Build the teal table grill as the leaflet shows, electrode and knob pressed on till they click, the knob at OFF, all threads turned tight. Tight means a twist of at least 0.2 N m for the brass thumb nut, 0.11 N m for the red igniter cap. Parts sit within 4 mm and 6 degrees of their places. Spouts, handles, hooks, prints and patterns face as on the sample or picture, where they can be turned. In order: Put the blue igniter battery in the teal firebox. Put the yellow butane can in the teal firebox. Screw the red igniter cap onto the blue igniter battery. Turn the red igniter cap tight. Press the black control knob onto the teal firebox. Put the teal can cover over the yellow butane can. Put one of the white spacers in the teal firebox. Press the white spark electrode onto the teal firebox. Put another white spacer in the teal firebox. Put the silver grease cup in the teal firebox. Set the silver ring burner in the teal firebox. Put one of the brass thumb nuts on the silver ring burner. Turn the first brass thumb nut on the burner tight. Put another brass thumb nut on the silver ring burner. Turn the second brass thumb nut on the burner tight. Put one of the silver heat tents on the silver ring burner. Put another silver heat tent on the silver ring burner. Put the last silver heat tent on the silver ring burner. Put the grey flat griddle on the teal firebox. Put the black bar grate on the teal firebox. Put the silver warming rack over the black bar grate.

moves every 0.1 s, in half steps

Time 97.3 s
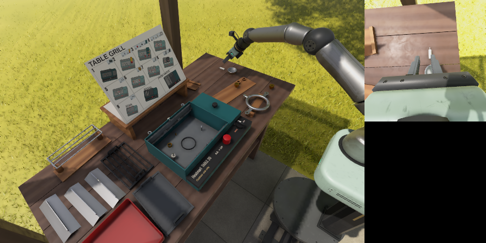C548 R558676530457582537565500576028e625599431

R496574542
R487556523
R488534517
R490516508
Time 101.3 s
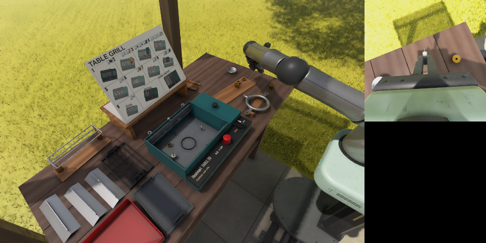C548 R609679498550582528548501412010e589606395

R538562469498534499500
R520556485498518499500
R507540494
R501528498
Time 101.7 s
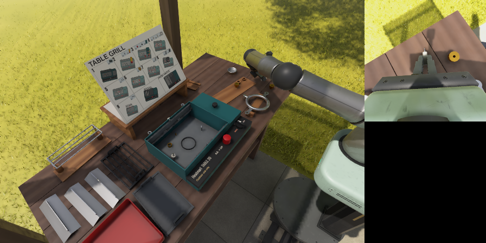C548 R612690495554582522538500407010e587612397

R500520500
R500510500
R498504499
hold
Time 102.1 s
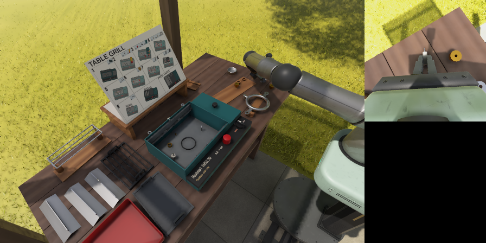C548 R612692495553582522538500407010e587614397

hold
hold
R499500502500500500512
hold
R500500500
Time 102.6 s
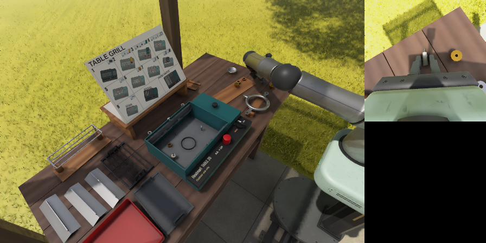C548 R612692495553582522538500407022e587614397

hold
R500490500
R500472500
R498462499495500511500
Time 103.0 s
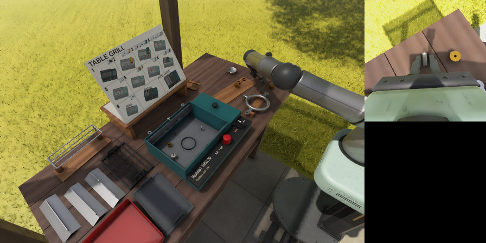C548 R612689495553582522538500407022e587612397

R495462498487500529500
R495464498478500549500
R495462496472500562500
R496460498470502570500
